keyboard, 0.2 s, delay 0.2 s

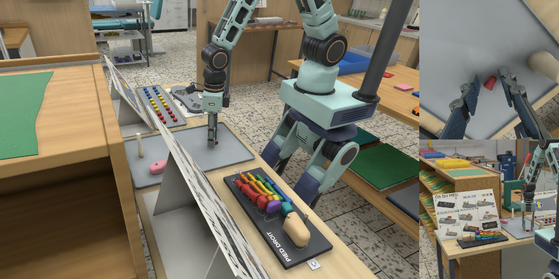R 23 501 771, 0 100 0, 14 0 99, 37. Base. Camera 1389, 1 55 83, 100 -3 0

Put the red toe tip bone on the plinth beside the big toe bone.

> x20
